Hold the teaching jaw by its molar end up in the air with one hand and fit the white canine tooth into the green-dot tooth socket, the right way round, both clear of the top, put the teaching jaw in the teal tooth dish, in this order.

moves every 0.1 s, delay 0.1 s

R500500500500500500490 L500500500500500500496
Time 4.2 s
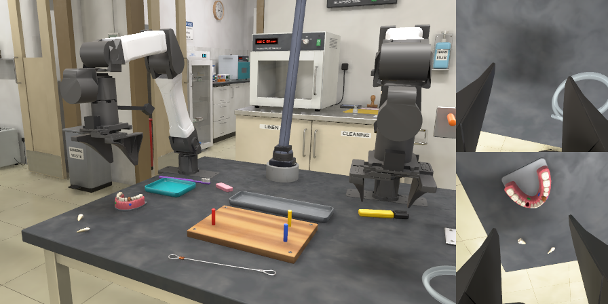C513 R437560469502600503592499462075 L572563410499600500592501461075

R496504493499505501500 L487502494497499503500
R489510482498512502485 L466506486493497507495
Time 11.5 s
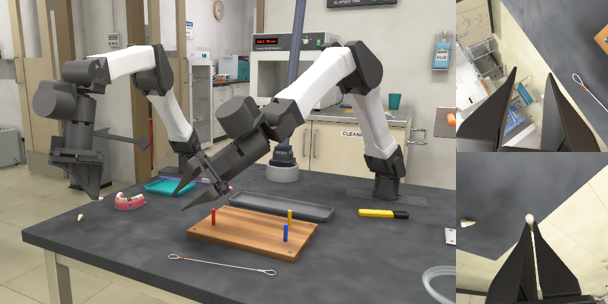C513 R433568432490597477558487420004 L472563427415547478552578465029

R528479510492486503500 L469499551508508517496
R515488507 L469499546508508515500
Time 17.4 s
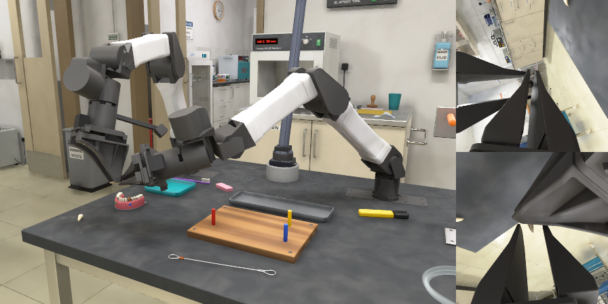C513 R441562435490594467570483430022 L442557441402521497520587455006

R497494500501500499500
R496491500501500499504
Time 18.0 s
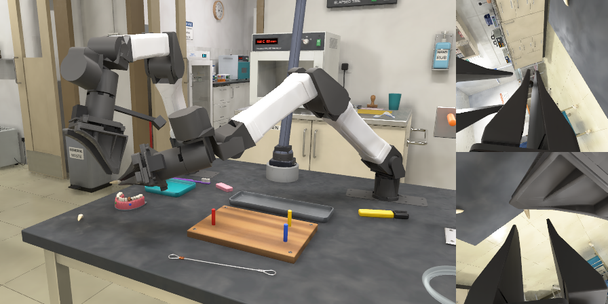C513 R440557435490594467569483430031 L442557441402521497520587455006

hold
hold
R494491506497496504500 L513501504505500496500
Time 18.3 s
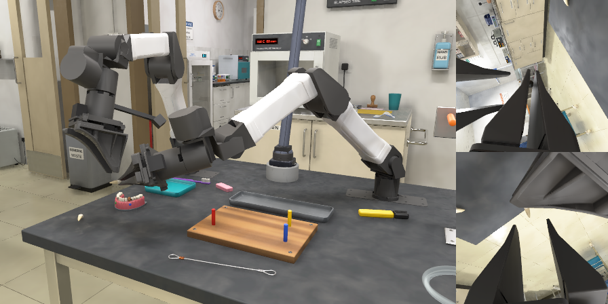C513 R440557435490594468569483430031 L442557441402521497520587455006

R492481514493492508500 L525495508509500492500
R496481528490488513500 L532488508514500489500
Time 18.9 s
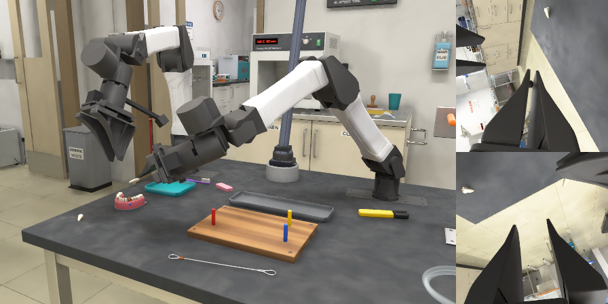C513 R440553447481587454582488444031 L452556444407537502535589471006

R511536560492487515500 L529473506517498488500
R511541554494489514500 L531472507518498488500
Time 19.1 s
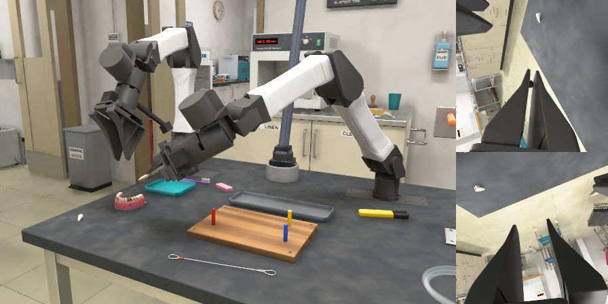C513 R441556456477582447587493452031 L457554444411545506543588480006

R509544545496492511500 L532471508518497488500
R506548532499494508500 L534470508518497488500
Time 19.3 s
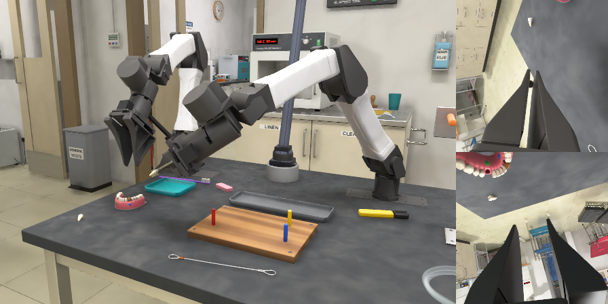C513 R442561463475578443590497457031 L461552445414550509549586488006

R503549521501496504500 L535469509518497488500
R502535511502498502500 L535468510518496488500
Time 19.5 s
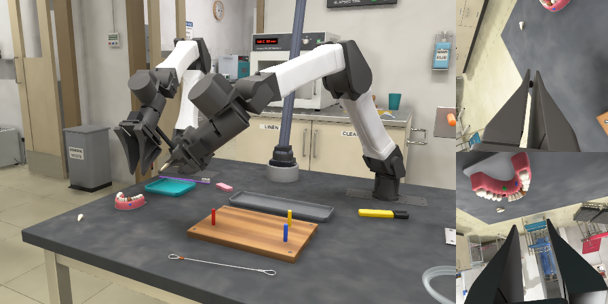C513 R444571471473575439592503461031 L468548447419557515558582500006

R501519506 L535468511518496488500
L536467513518496488500
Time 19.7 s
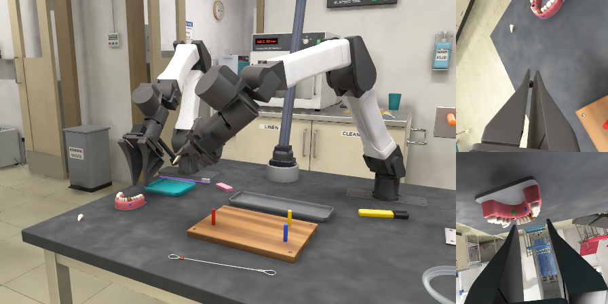C513 R444578473473575440593504463031 L474545449424562520564576510006

L537466514518495488500
L538465515518495488500
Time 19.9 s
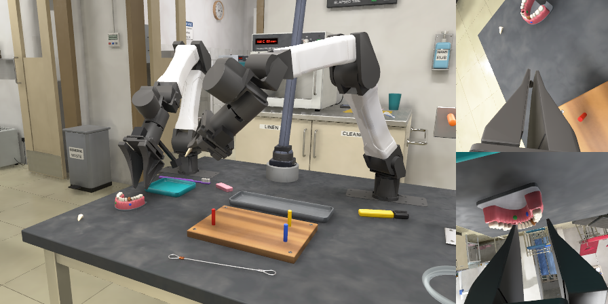C513 R444579473472575440593504463031 L480541451429566525570568520006

L538465516518494488500
L537463517517494489500
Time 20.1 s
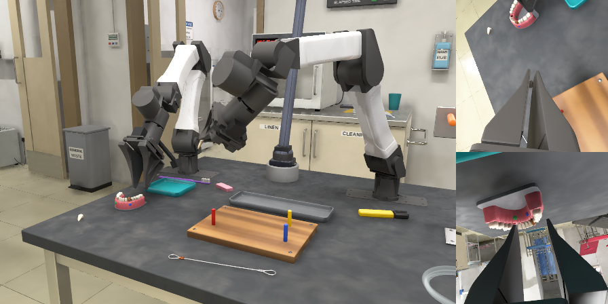C513 R444579473472575440593504463031 L486537453434569530575559529006

L537463518517494489500
L536462519518494489500
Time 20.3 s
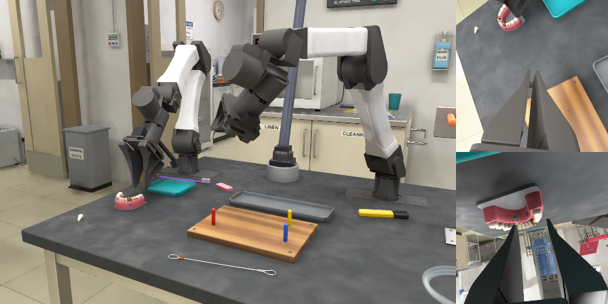C513 R444579473473575440593504463031 L492532456438570535578550537006

L534464518517494490500
L525472513512495493500
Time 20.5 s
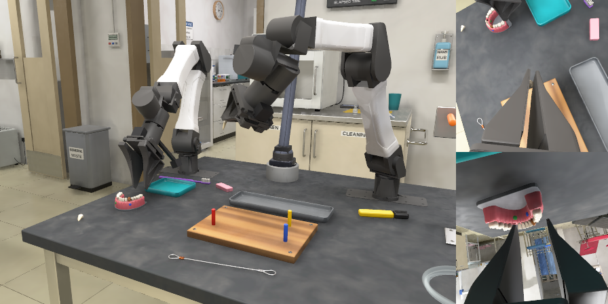C513 R444579473472575440593504463031 L498527459443571541580539545006

hold
hold
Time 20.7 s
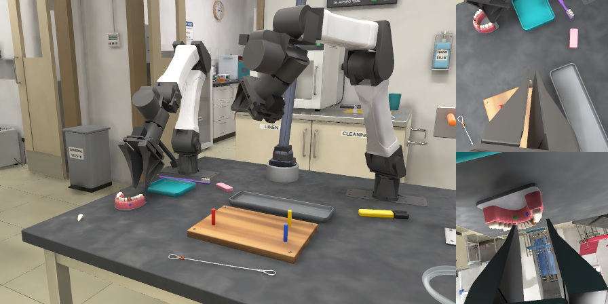C513 R444579473472575440593504463031 L502524461445571544581532549006

hold
R500507492501501502500
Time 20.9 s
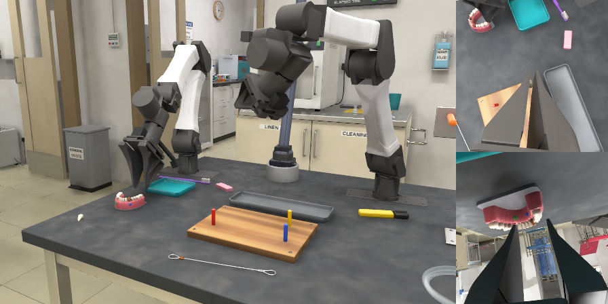C513 R444579473473575440593504463031 L504523462447571546581528551006

R499510485502502504500
R500516487503502504500
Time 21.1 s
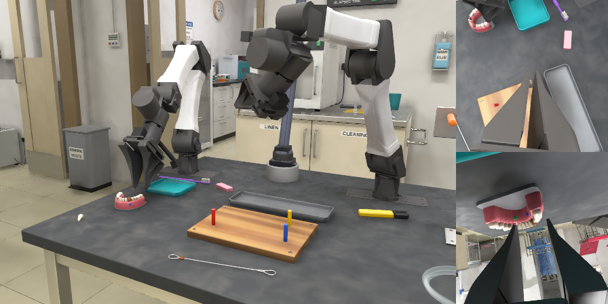C513 R444579473472575440593505462031 L504523462447571546581528551006

R500518493
R499516495
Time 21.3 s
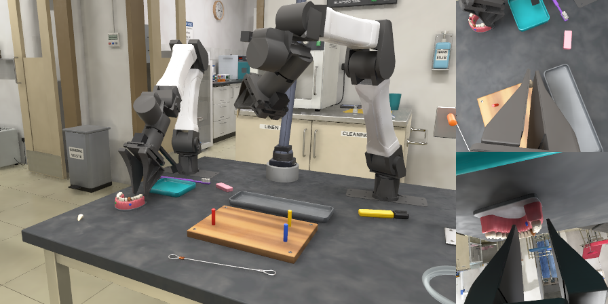C513 R444583471470576443592508462031 L504523462447571546581528551006

R500516498499501501500
R501513501
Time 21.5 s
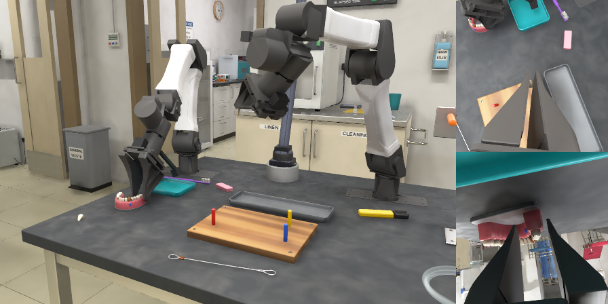C513 R444585470469575442592508461031 L504523462447571546581528551006

hold
hold
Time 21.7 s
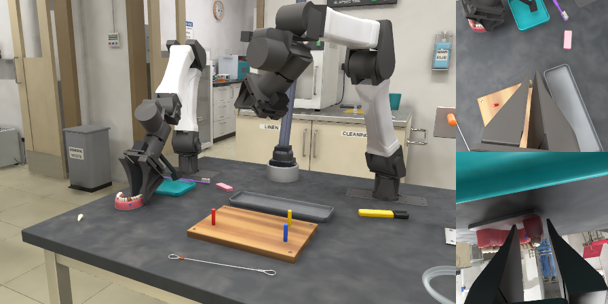C513 R444587469468575442592509461031 L504523462447571546581528551006

hold
R501506504502500499469
hold
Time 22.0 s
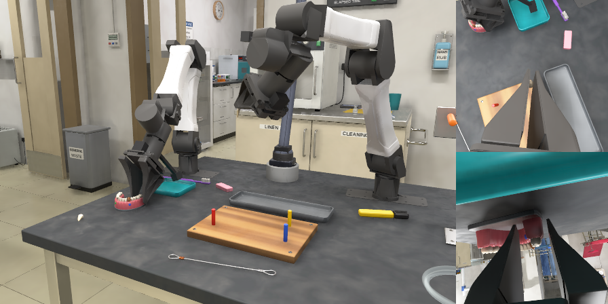C513 R444587469468575442592509461031 L504523462447571546581528551006

hold
hold
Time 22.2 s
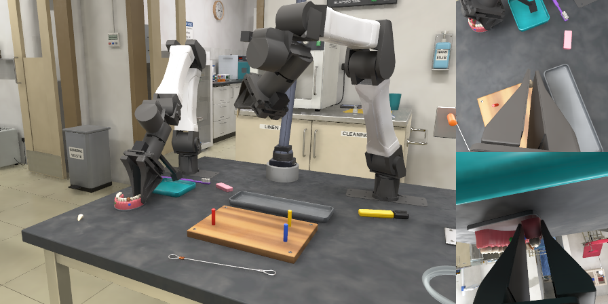C513 R444587469468575442592509461018 L504523462446571546581528551006

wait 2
R502483501500500500500
R506461498498499502500
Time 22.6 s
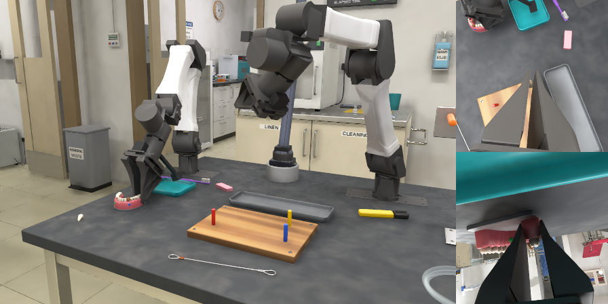C513 R444587469468575442592509461017 L504523462446571546581528551006

R518448494496496506500
R532445487492492511500
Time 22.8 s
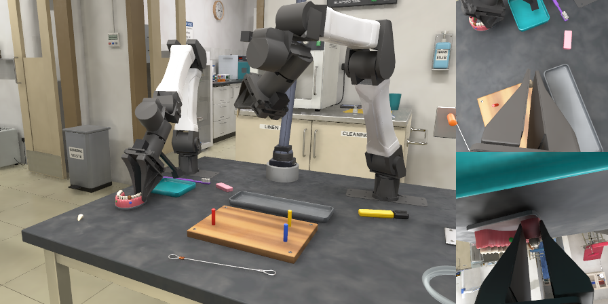C513 R445584471468576443592510462017 L504523462446571546581528551006

R545456491491489514500
R552467499492487515500 L498492501
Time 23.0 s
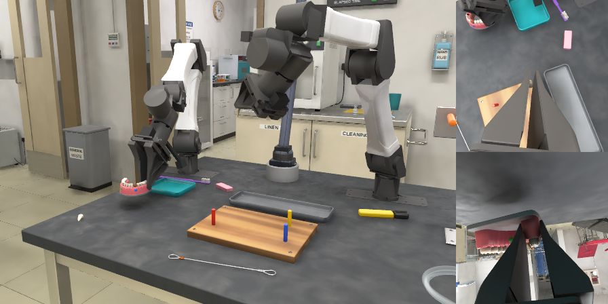C513 R449575469467573440593513466017 L504523462446571546581528551006

R554470504490487515500 L479497503499502504500
R555468507488487514500 L457503506498505507500
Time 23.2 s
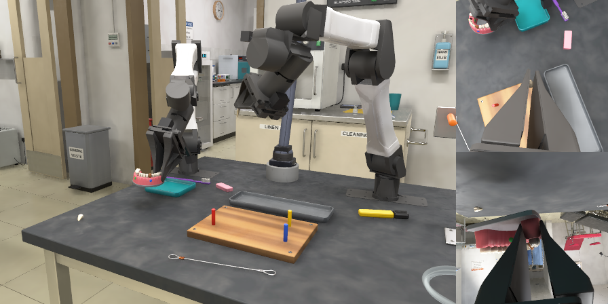C513 R458570469466568435594521473017 L504522462446571546581528551006

R554468512486487513500 L439512512498507509500
R548471516486488512500 L435521518498508508500
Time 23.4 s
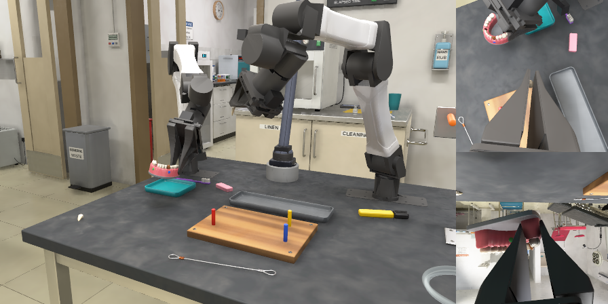C513 R468565469467560427594527480017 L499522463444570545581533549006

R532479513489492508500 L447527520
R515489509 L462529517
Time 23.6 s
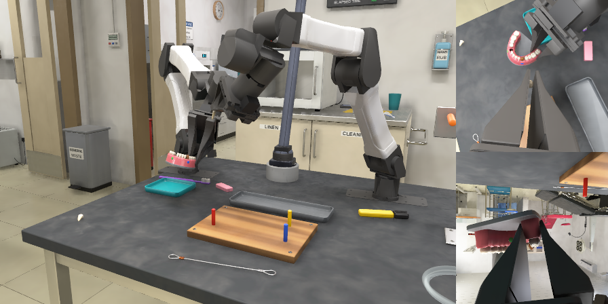C513 R477560471470552420594532485017 L488525465443568546581538545006

L479521511
L490514506
